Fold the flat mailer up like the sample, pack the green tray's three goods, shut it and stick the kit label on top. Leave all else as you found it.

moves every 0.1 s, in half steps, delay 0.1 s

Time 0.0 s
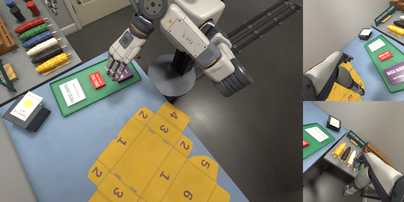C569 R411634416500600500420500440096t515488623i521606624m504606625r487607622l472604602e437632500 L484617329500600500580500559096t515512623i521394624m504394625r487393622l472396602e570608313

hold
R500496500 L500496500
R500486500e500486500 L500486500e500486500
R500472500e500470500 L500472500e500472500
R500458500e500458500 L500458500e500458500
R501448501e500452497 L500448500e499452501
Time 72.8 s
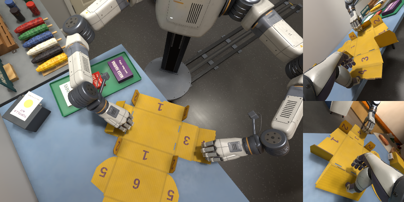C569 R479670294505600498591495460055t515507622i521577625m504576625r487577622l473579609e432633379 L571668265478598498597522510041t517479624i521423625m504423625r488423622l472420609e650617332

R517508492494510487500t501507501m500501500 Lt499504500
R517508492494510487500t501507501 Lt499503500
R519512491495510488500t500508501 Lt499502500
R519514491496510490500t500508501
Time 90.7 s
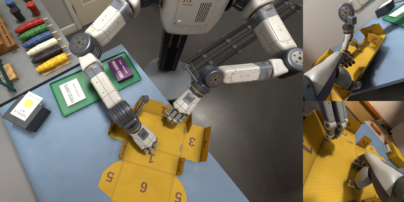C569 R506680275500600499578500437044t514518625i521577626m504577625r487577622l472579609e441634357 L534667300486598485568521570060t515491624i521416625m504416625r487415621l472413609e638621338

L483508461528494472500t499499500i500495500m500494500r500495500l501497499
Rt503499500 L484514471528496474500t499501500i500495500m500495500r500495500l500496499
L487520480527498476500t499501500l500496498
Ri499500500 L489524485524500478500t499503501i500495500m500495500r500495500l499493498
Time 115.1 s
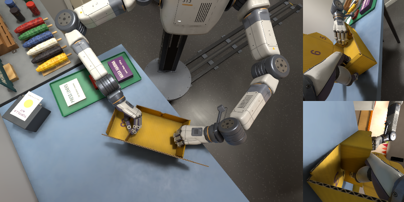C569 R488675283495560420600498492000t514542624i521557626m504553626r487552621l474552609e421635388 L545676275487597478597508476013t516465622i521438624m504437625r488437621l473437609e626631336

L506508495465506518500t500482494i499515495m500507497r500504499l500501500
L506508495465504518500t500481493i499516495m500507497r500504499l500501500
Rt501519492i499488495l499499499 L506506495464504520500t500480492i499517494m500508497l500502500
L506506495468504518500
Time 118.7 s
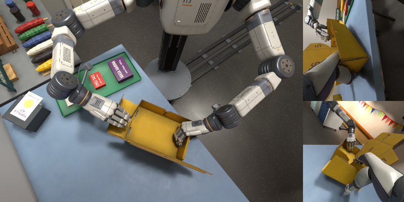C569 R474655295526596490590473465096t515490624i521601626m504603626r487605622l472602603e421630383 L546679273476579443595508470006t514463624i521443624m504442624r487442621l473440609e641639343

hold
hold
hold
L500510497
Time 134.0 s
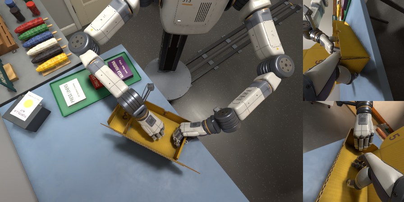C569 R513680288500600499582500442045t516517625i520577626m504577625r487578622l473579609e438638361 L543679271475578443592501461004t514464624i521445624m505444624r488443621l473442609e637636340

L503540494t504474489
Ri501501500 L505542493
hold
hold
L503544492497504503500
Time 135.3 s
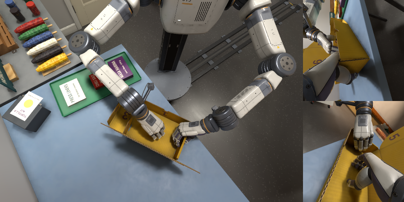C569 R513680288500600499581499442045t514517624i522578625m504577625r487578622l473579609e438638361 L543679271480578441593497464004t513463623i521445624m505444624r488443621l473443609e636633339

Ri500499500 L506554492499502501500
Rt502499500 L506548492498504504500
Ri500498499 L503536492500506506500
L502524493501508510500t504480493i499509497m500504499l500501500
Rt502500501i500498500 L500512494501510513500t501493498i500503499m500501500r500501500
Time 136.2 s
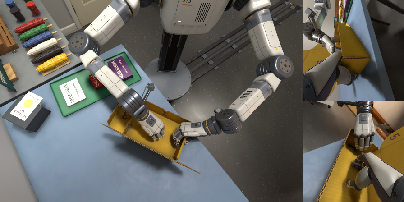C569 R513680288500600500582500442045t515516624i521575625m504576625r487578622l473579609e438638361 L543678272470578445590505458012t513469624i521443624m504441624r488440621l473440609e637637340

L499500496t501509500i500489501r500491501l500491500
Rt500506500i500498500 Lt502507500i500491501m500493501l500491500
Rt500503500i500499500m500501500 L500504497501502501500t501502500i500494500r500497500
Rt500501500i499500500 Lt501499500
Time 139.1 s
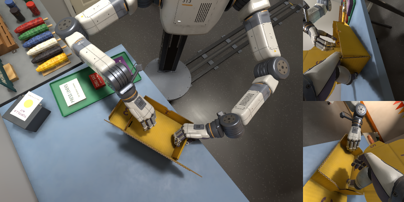C569 R498658292492596472586492449045t515517625i521577626m504577626r487578622l473579609e425628375 L543678271464578448588510454009t515463623i521440624m504439625r487440621l473439609e636639341

R444508513470490514500 Lt501489496
R457506509477492510500 Li500503500l500501500
R473506506484494506500 Lt501491497i500502500
R489504502 Lt501493498i500501500m500502499
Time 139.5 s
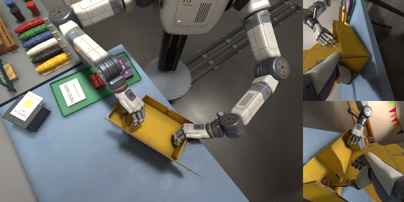C569 R489658294487588455589490456045t515517625i521577626m504577626r487578622l473579609e419626386 L543678271464578448588510454008t515463623i521440624m504440625r487440621l473440609e636639341

Lt501495498i500500501
Lt501496499i500499501m500501500r501501500
Lt501497500
Rt500499499 Lt500499500i500499500m500501500r500499500
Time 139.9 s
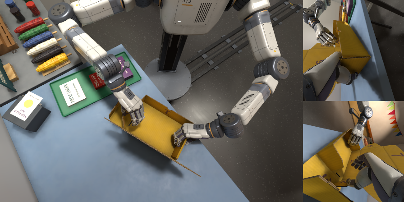C569 R488658294487588454589490456044t515518625i521577626m504577626r487578622l473579609e419626387 L543678271464578448588510454010t515464623i521439625m504439625r488440621l473440609e636639341

Rt499498499 Lt500499500i500498500
Rt500499500 Lt500500499m500501500
R499504496 Lr500499500
Lt500501500
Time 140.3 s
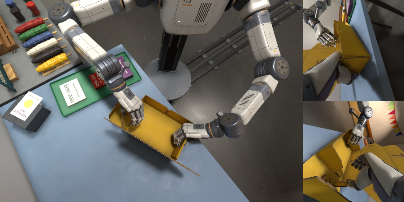C569 R488658294487588454589490456046t515516624i521577626m504577626r487578622l473579609e419626386 L543678271464578448588510454013t515465624i521437625m504439626r487439621l473440609e636639341

Lt500498500i500501500
Lt501495499i500503499m500502499
Lt501493499
Lt501495499m500503499l500501500
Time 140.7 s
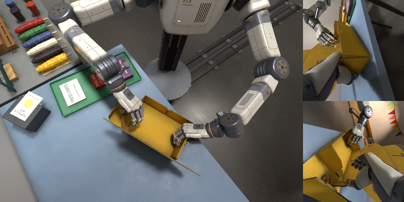C569 R488658294487588454589490456045t515517625i521577626m504577626r487578622l473579609e419626386 L543678271464578448588510454011t515465624i521439625m504439625r487438621l473440609e636639341

Lt500497499i500501500
Lt500498499
Rt500497500i500503500m500504500r500503500l500503500 Lt500499499i500499500m501501499
R501498501500504500500 L499510499497500500500r500499500
R503494506504508499500t500496500l500503500 L499510499497498500500t500499500
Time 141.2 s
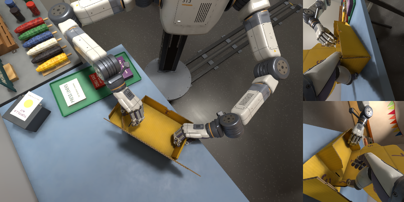C569 R488658294486588454589490456049t515515625i521579626m504579626r487580622l473582609e419626386 L543678271465578448588509454012t515465624i521438625m504439625r487438621l473441609e636639341

R504488513506512497500 L500510500496496496500t501497500i500501500m500502500
R505486514506512495500t500499500 L500510500495494494500t501492498i500503499m500503499
R505488514506512495500 L499510499493492493500t501491498i500504499m500504499
R502492509506508497500 L499508499495492494500t501494498m500503499
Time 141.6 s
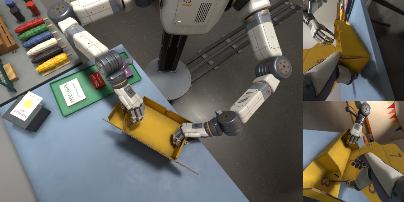C569 R489656297485590459585490448052t515513625i521580626m504581626r487581622l473583609e419625387 L543678271471578445590504458009t515464624i521440624m504440625r487437621l473440610e637637340

R501496504504504499500 L499508499496494496500t501496499i500500501e506486497
L500508500497496497500t501499500i500498501m500501500
Lt501500500
Lt501501500i500498500
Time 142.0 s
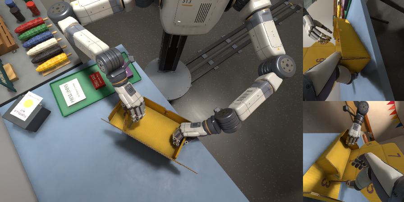C569 R489655298485591460584490446052t515513625i521580626m504581626r487581622l473583609e419625387 L543678271475578443592501461009t515464624i521440625m504440625r487437621l473440610e637634340

Lm500500499r500499500
Lm500501500
hold
Lt500498500i500501500
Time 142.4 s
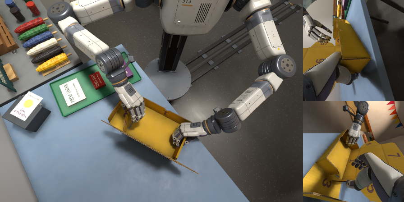C569 R489655298485591460584490446052t515513625i521580626m504581626r487581622l473583609e419625387 L543678271475578443592501461011t515465624i521439625m504440626r487436621l473440609e637634340

Lt500497500
R500500500 Lt500498500
Lt500499500
Li500499500r500499500
R501500499
hold
Lt501500500
R497506494497498503500 Lr500499500
R492514488493494504500
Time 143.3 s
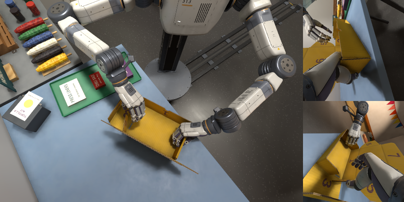C569 R489655298485591460584490447052t515513625i521580626m504581626r487581622l473583609e419625387 L543678271475578443592501461011t515465624i521438625m504440626r487435621l473440609e638634340

R491528490488488508500 Lm500501500
R490540495485486513500t500502500i500498500m500498500r500499500l500499500e494498517 Lt499500500
R496546498482486516500t500505500i500494500m500494500r500495500l500495500 Lr500499500
R499548499481486518500t500505500
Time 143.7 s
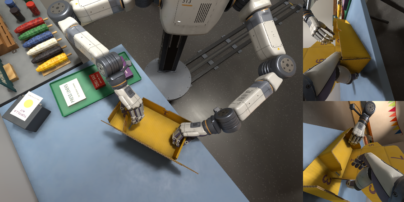C569 R487661297482586452588492454051t515514625i521579626m504580626r487580622l473582609e418625389 L543678271475578443592501461011t515465624i521438625m504440626r487434621l473440609e638634340

R500548497482486516500t500505500i500494500m500494500r500495500l500495500
R501544499482486516500t500504500i500493500m500494500r500495500l500495500
R503540497484488515500t500504500i500493500m500494500r500495500l500495500
R504536496487490512500t500504500i500493500m500494500r500495500l500495500
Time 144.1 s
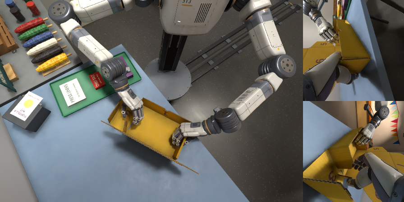C569 R487670296478575438593498464035t515520625i521570626m504571626r487573622l473575609e418628391 L543678271475578443592501461012t515466625i521438625m504440626r487433621l473440609e638634340

R505528493488492508500t500505500i500493500m500494500r500495500l500495500
R505522493490496504500t500505500i500493500m500494500r500495500l500495500 Lm500501499
R504518496490496501500t500505500i500493500m500494500r500495500l500495500
R506514497t500506500i500493500m500494500r500495500l500495500
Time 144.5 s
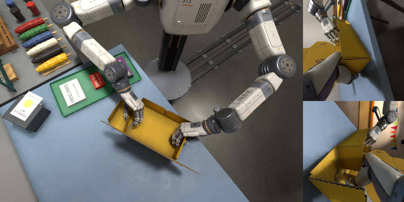C569 R488675294478570432595498468022t515525625i521561626m504564626r487567622l473569609e418630391 L543678271475578443592501461012t515466625i521438625m504440626r487433621l473440609e638634340

R503510497496498501500t500506500i500493500m500494500r500495500l500495500 Lt500499500
R503506497t500506499i500493499m500494499r500495500l500495500
R503504497t500506499i500493499m500494499r500495500l500495500
R501504499499500499500t500505500m500494500r500495500l500495500
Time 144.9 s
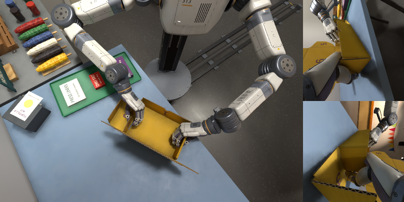C569 R489676294479568430595498469008t515532624i521553625m504556625r487561622l473563609e419631391 L543678271475578443592501461012t515466625i521438625m504440625r487433621l473440609e637634340

Rr500494500l500495500
Rt500504500m500496500r500494500l500495500
Rt500503499i499498499m500499499r500489500l500490500
Rt501510497i499494498m500499499l500491500
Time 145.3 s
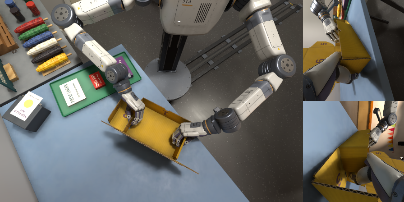C569 R489676294479568430595497469001t515535625i521551625m504551625r487553622l473556609e418631391 L543678271475578443592501461012t515466625i521438625m504440625r487433621l473440609e637634340

Rt501516494i499490496m500498498
Rt502517493m500497498
R500504497499498501500t501517493i499489495m500496498r501496498
R500506497t501516494i498488495
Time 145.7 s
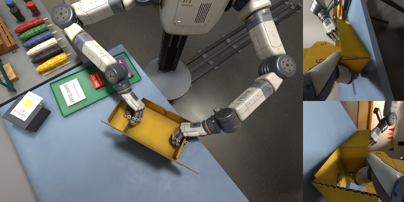C569 R489676294479568430595497469000t516537624i522551625m504550624r487548622l473549609e418631391 L543678271475578443592501461012t515466625i521438625m504440625r487433621l473440609e637634340

R501508499496498501500m500497499
R501512499
R499516499494498503500
R499518499494498503500
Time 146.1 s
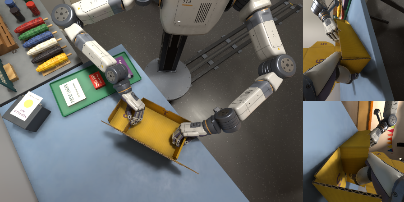C569 R489676294480566428596497471000t515537624i521550625m504550624r487548622l473549609e418631392 L543678271475578443592501461012t515466625i521438625m504440625r487433621l473440609e637634340

R497520497
R497520497496500501500
Rt502517494i499490496
hold
hold
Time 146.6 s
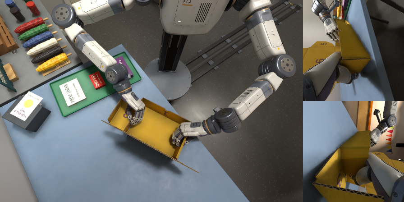C569 R489676294481566428596496471000t515537624i520551625m504550624r487547622l473549609e418631392 L543678271475578443592501461012t515466625i521438625m504440625r487433621l473440609e637634340

R497520497497500503500
R497520497500500500500
R497522497503500497500
R496522498507500496500
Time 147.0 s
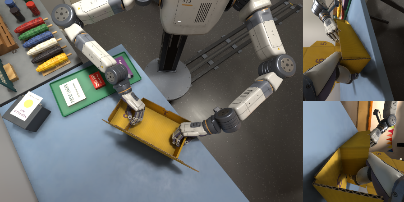C569 R490677294482569430596496471000t514537624i520551625m504550624r487547622l473549609e419631391 L543678271475578443592501461012t515466625i521438625m504440625r487433621l473440609e637634340

R496520498507500496500
R497518497506500497500
hold
hold
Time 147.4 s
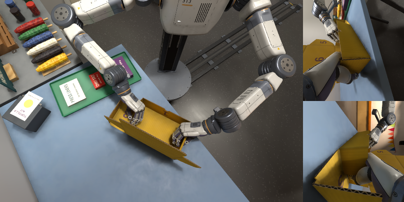C569 R490678294484573433596495471000t514537623i520551626m504550624r487547622l473549609e419630390 L543678271475578443592501461012t515466625i521438625m504440625r487433621l473440609e637634340

hold
L500506497501506504500t501494498i500503500m500502499
L502506496502510509500t502485495i500507498m500505498r500501500
L505506493505516514500t503477490i499511496m500507497r500502500l500502499
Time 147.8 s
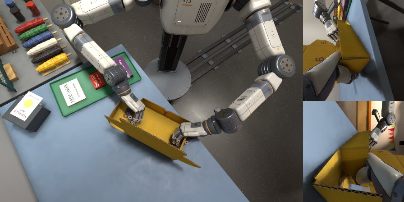C569 R490678294484573433596495471000t514537623i520551626m504550624r487547622l473549609e419630390 L543678271473578444591503459010t515465624i521440625m504440625r487433621l473441609e637635340

L508506490508520520500t503475489i499510496m500507497
L508508490508522520500i499507498m500505498r500502499
L506512492503518519500t501476490i500505499r500502499
L507520493499512514500
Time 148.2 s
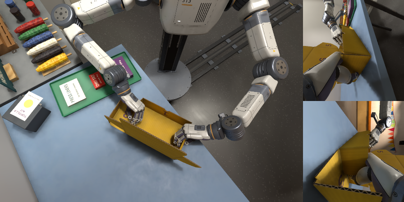C569 R490678295484573433596495471000t514537623i520551626m504550624r487547622l473549609e419631390 L543677271460578452586513450005t517464624i520445623m504444624r487436621l473441609e635639340

L507528493499510511500t500474489m500502499l500501500
L510538493t501474489i500506497m500503498
L510546493
L512552492
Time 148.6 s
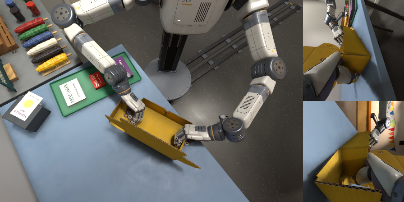C569 R490678295483573433595495471000t514537623i520551626m504550624r487548622l473549609e419631390 L543677271459578453585515450005t516465624i521446623m504444624r487437620l473441609e633640340

L512554492498510510500
L512556492497508508500
R498516491 L512556492495506507500
L512556492493502501500
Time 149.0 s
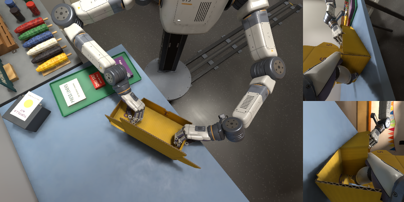C569 R490678295483573433595495470000t514537623i520551625m504550624r487548622l473549609e419631390 L544678271460579452586514451005t515464624i521445623m504444624r487437620l473440609e633640340

L512558492490498495500
L510558493488496492500
Rt504517494i500489496 L507558493488494492500l500502499e515508508
L507556493489494494500t504479491m501507498e515508508
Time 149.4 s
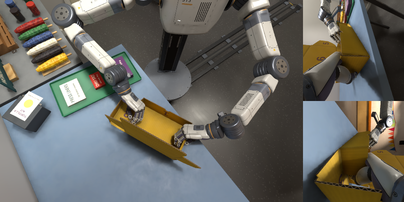C569 R490678295483573433595495471000t514537623i520551626m504550624r487548622l473549609e419631390 L544679270469579447589505455004t513461623i521442624m503441624r487437620l472439609e635637340

L507556493490496495500e511514509
L509554492493498498500e505526509
hold
hold
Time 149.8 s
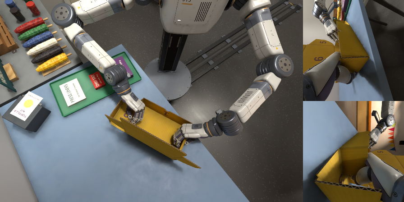C569 R490678295483573433595495471000t514537624i520551626m504550624r487548622l473549609e419631390 L544679270473579445591501458004t513460623i521442624m504440625r487437620l471439609e636635340

hold
R498510491500500500500t503513496i500491497r501498499 L506548492
R498504491501502501500t501504499i500497499m500499500r500499500 L506544492
R500494492501504504500t500499500i500501500m500501500r500501500l500501500 L503536492496504501500
R502482490501504504500t500497499i499504500m500504500r500504500l500504500 L500528492
